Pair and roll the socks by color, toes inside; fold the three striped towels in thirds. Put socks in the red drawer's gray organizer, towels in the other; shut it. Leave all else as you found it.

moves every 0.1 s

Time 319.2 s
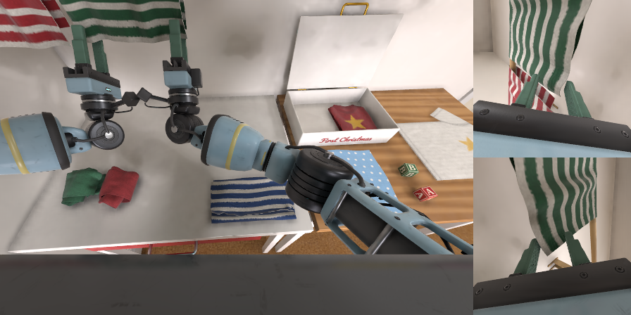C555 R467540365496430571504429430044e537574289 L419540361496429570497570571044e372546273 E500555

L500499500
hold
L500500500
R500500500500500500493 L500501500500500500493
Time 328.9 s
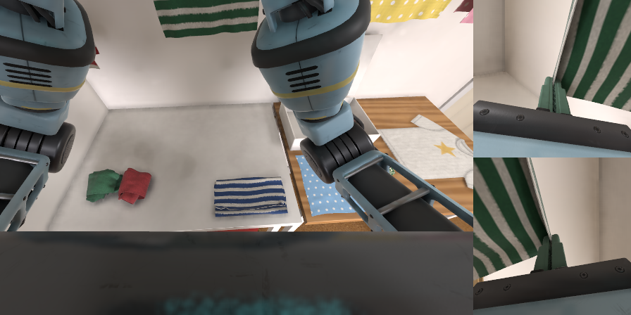C555 R506462350496436577503423436002e545566300 L456461347496436577497577564002e411559301 E500555

R514464504498499500500 L513463504498500500500
R513463504498499500500 L512463504498500500500
R513463504498500500500 L513464504498500500500
R513464504 L513464504498500500500
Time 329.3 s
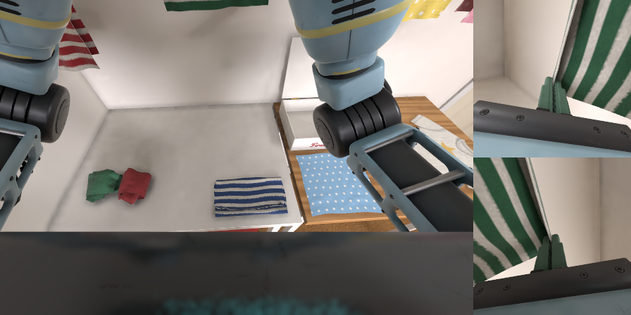C555 R511448351496438578504421438002e547552304 L461447348496438578497578562002e418544305 E500555

R513464504498500500500 L513464504
R513464504 L513464504499500500500
R513464503498500500500 L513464504498500500500
R513464504 L513464503498500500500
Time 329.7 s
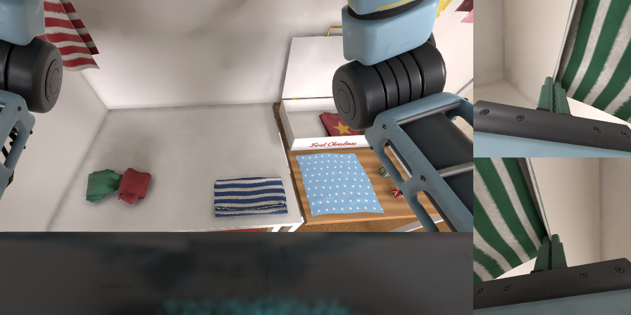C555 R518431353496440580504420441002e549536305 L467429350495440580497580560002e427529305 E500555

R513463504499500500500 L512463503498500500500
R513464504498500500500 L513464504498500500500
R513464503 L513464504
R514465503498500500500 L513465504498500500500
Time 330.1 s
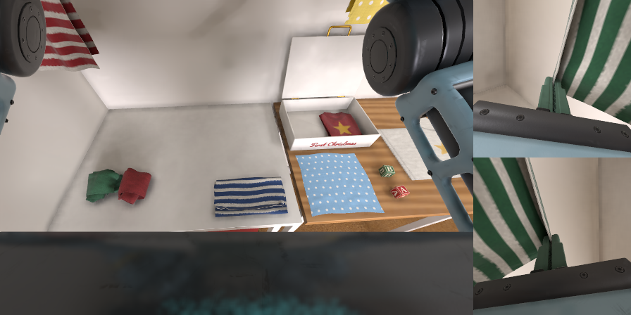C555 R523415355496442581503418442002e551521303 L473414352495442581497581558002e435513302 E500555

R511487503497500499500 L510487503497500500500
R508518501496500499500 L507518501496500500500
R505539504494500500500 L505539504494500499500
R504540504494500500500 L504540504494500499500
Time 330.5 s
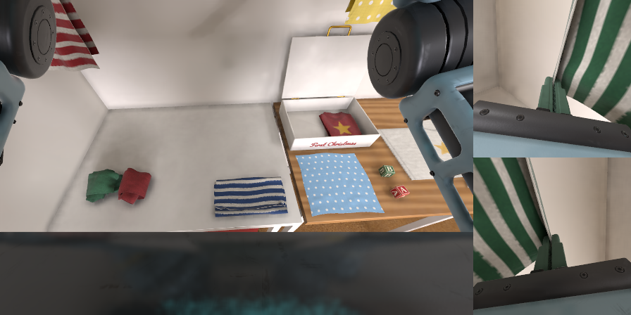C555 R527423356496448585503415448002e554522303 L476421353495448585497585552002e438514302 E500555

R503527501496500500500 L503527500496500500500
R502511499 L502511498
R500501498
hold
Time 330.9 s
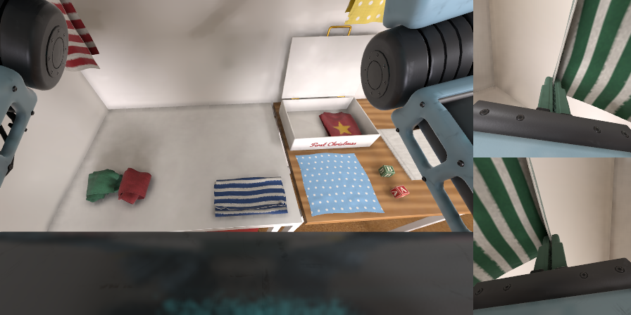C555 R527427356496450586503413450002e555528305 L477426353496450586497586550002e437518304 E500555

hold
hold
hold
L500499501
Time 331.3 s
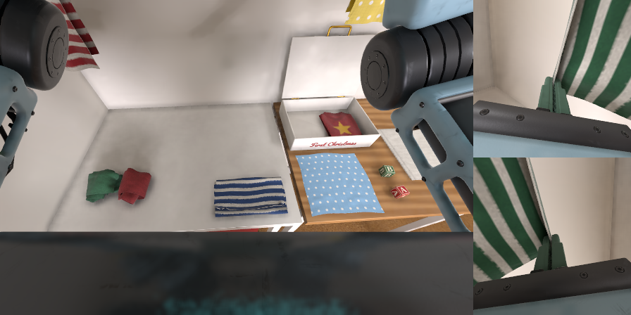C555 R527428356496450587503413450002e555528304 L477426353495450586497587550002e437518304 E500555

hold
hold
hold
hold
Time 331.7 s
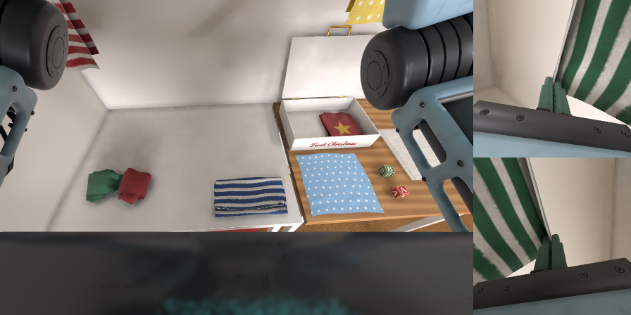C555 R527428356496450587503413450002e555528304 L477426354495450586497587550002e437518304 E500555

R502517500497500499500 L502517500497500499500
R505534501495500499500 L504534500495500499500
R506542503494500500500 L506542503494500500500
R506540502494500500500 L506540502494500500500
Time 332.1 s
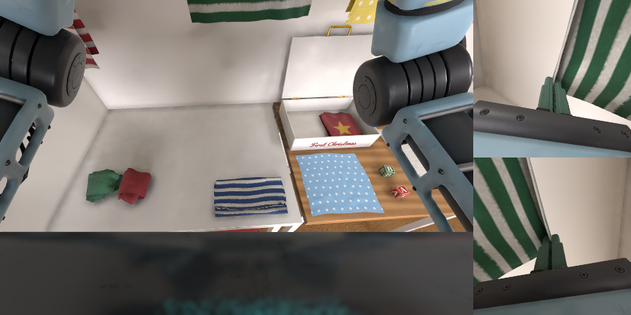C555 R529441356495456590503410456002e557536305 L479440354496456590497590544002e437526305 E500555

R505540501494500499500 L505540501494499499500e497522503
R505540501494500499500 L505540500494499499500
R506540501494500500500 L505540501494500500500
R505541502494500500500 L506541502494500500500
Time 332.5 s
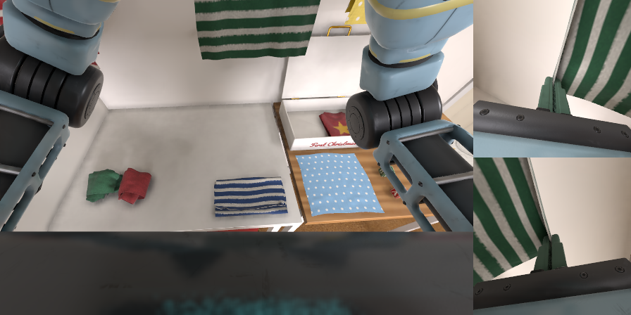C555 R531459357495464593502407464002e561550305 L481458354495464593498593536002e436536307 E500555

R505541502494500500500 L505541502494500499500
R505540501494500499500 L505540501494500499500
R505540501494500499500e504529493 L506540501494500500500
R505540501493500500500 L506540501493500500500
